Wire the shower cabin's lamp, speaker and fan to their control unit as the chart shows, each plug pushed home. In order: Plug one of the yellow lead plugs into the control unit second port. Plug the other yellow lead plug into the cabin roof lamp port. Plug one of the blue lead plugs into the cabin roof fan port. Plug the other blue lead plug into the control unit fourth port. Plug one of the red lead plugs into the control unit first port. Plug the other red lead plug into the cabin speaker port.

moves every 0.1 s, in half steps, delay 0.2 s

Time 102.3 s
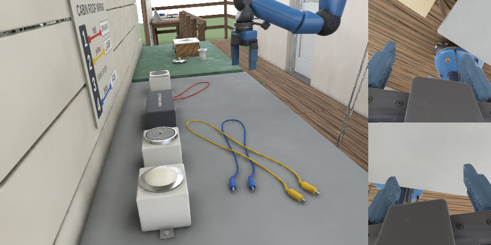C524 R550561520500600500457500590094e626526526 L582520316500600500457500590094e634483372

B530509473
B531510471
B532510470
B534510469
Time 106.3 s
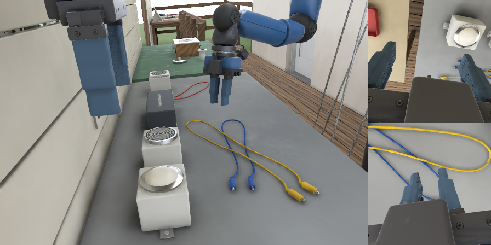C524 R520569440488598483419500558026e591525495 L478520329500600500492500600094e546483364

R500508387493470504500
R500506389493470504500
R500506389491470504500
R500506389490470502500
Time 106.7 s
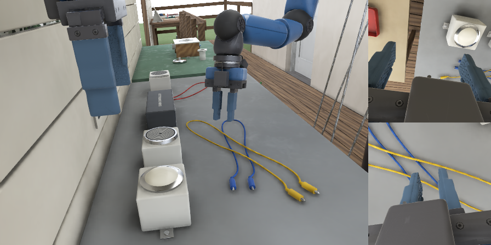C524 R520571416490597476408500538026e584522484 L478520329500600500492500600094e546483364

R502506389492470502500
R501506393492472502500
R501506402492474502500
R500504426494480501500
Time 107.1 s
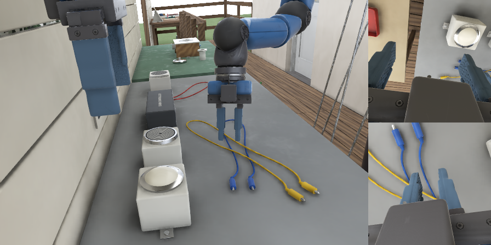C524 R520573391495595469401500517026e576514470 L478520329500600500492500600094e546483364

R500500453496486501500
R499498478
hold
hold
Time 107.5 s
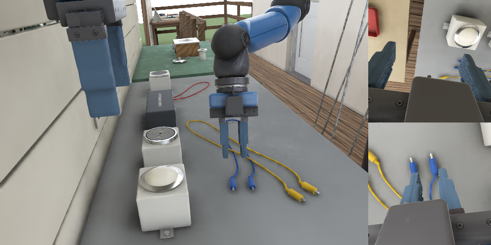C524 R520574380498594466400500506026e571507461 L477520329500600500492500600094e546483364

hold
R500500500
hold
R506500507 L505504503500496500460
R513500520 L514514509500486502460
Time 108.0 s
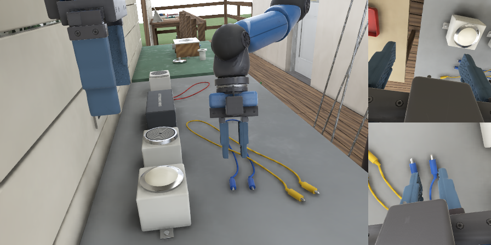C524 R520574380498594466400500506026e571507461 L478520329500600500492500600094e546483364

R526500541 L531528518499472504460
R543500564 L547546528497458507460
R555500580 L559558536496448509460
R558500587 L566562539496442509463
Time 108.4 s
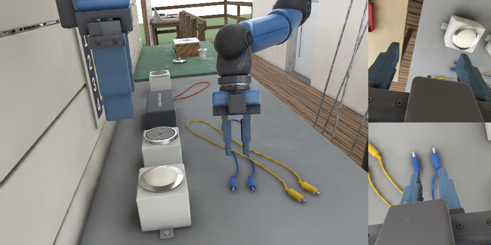C524 R524574386498594466400500506026e578515470 L482525332498600499477500597070e553494367

R561500591 L568564538496438509500
R561502591 L567568536494438510500
R559502589 L567568534492438508500
R559502589 L567566536491438506500
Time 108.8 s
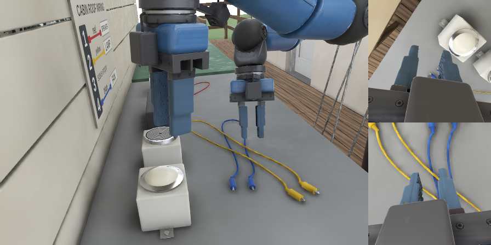C524 R537574405497594466400500506026e592525488 L496539340492599493436500577026e571513377

R561502591 L570564538493438504500
R561502591 L574560539491438504500
R559502589 L577556540491438504500
R559502589 L579554542490438502500
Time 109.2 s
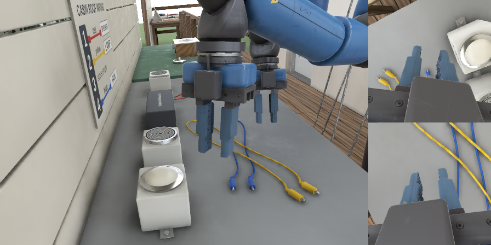C524 R551574425498594466400500506026e607528506 L512554348493598483408500539026e589523388

R558502587 L579554542490438500500
R557500584 L581554541489438498500
R546500570 L580552539489440498500
R531502548 L577548540489442498500
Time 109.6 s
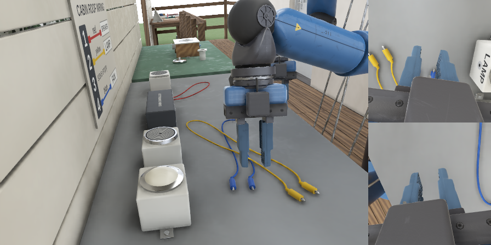C524 R564574445498594466400500506026e624525522 L529566357502596473400500493026e605527396

R518502525 L563540533493452497500
R506500509 L544528521495468497500
L523516513498482498500
L507506505500492498500
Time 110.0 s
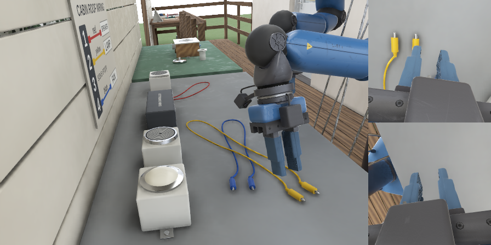C524 R570574454498594466400500506026e631522527 L545575365515594470411500455026e615528399

hold
hold
hold
L503518503
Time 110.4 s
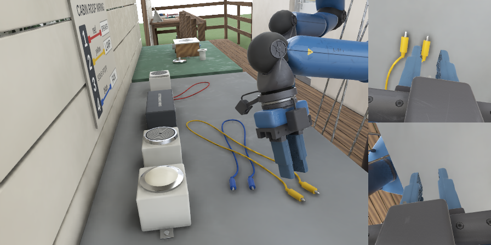C524 R570574454498594466400500506026e631522527 L546577366517594470413500450026e615528399

L503538505
L503546503
L502546502
L500534502
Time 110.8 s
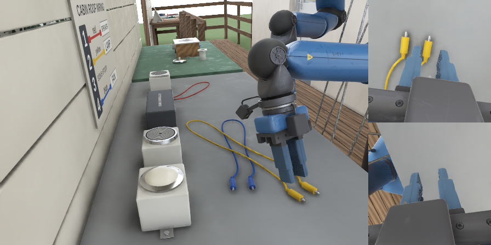C524 R570574454498594466400500506026e631522527 L547582367517594470413500450026e615528399

L500520500
L500508500500500502500
hold
hold
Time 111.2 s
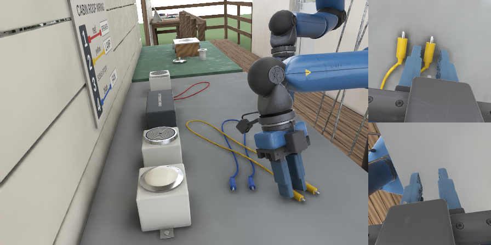C524 R570574454498594466400500506026e631522527 L547589367517594470413500450026e616528399

L500500500500500500474
hold
hold
hold
hold
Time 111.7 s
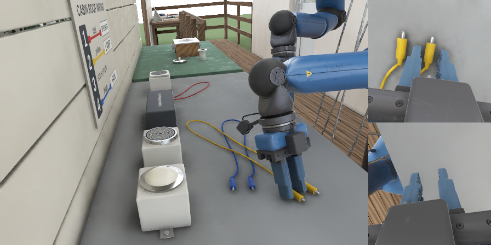C524 R570574454498594466400500506026e631522527 L547589367517594470413500450019e616528399

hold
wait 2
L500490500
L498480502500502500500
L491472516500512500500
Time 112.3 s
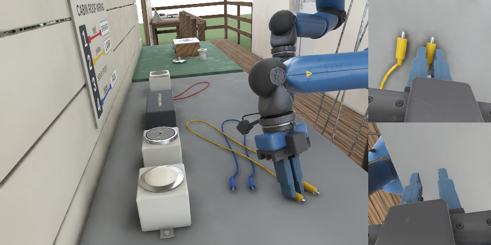C524 R570574454498594466400500506026e631522527 L547589367517594470413500450012e616528399

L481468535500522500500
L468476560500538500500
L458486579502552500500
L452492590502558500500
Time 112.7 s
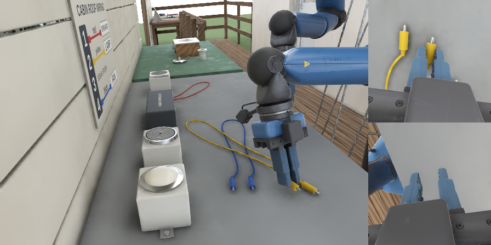C524 R570574454498594466400500506026e631522527 L544583372513594468408499462013e616528399

L449494595500560500500
L449494595500560500500
L449494595502560500500
L448494598502562500500
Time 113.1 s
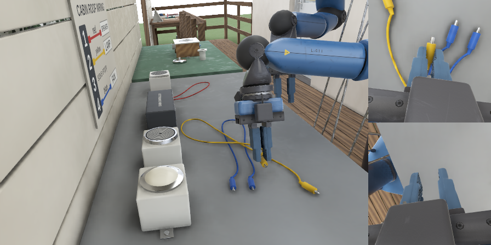C524 R570574454498594466400500506026e631522527 L534581392498594465400500505012e613528400

L448494600502562500500
L450494599502560500500
L448494600502560502500
L448494600502562502500
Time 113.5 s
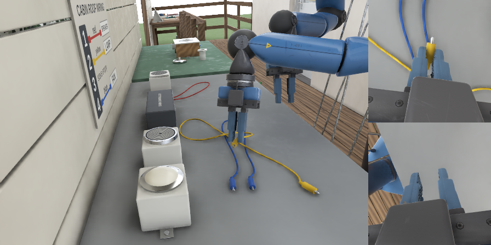C524 R570574454498594466400500506026e631522527 L523579414483594470413501549012e606527403

L451494601502562500500
L451494601500562500500
L453494601500560500500
L454494598502558500500
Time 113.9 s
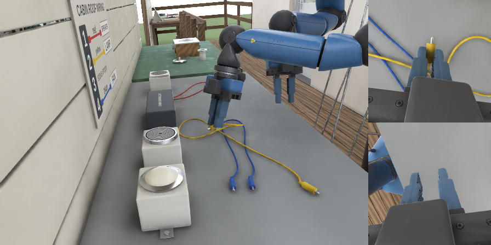C524 R570574454498594466400500506026e631522527 L512578436472594481445500583012e597525410

L458494589502554502500
L470494566502540502500
L480496541502526500500
L490498519500514500500
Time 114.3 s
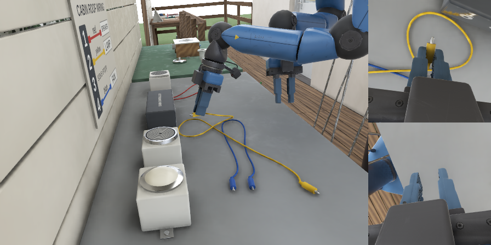C524 R570574454498594466400500506026e631522527 L503577457466594494483500599012e589522417

hold
hold
hold
hold
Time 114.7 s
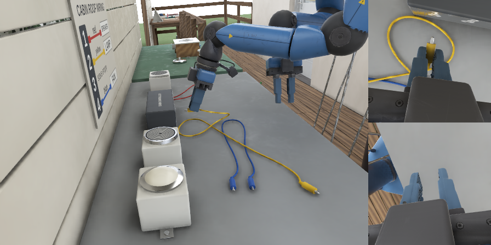C524 R570574454498594466400500506026e631522527 L501577460466594497492500600012e588521418

L495504515
L489510533500498500500
L480512548
L473512553
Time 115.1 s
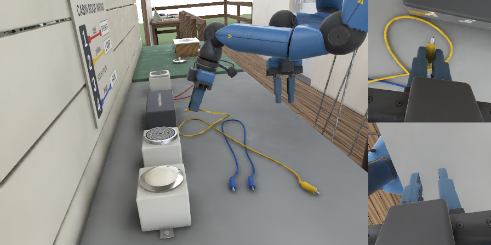C524 R570574454498594466400500506026e631522527 L500578464466594497491500600012e586520420

L469508538
L471502517
L476500503502500500500
L481498498
